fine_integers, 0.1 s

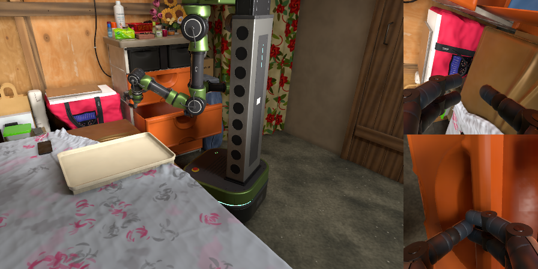R 355 -76 530, 64 -26 -73, 67 -27 69, 0, tips 0 -6 143, 12 3 145, -12 1 145. L 517 288 691, 82 -26 -51, -53 0 -85, 20, tips 0 19 146, 12 -18 146, -12 -18 146. Base. Camera -701 1388 1192, 49 -77 -41, -84 -54 0
35520,-7574,52959,20393,13762,5481,0,0,-601,14309,1151,254,14550,-1152,128,14492,51728,28849,69071,-15427,17807,-11376,2020,0,1901,14564,1152,-1821,14636,-1151,-1838,14633,0,0,0

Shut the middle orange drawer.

37503,-8510,52937,20183,13612,5651,0,0,-596,14331,1152,386,14596,-1152,379,14569,51729,28843,69073,-15430,17808,-11377,1999,0,1893,14567,1151,-1842,14625,-1152,-1848,14644,-12,1,-4
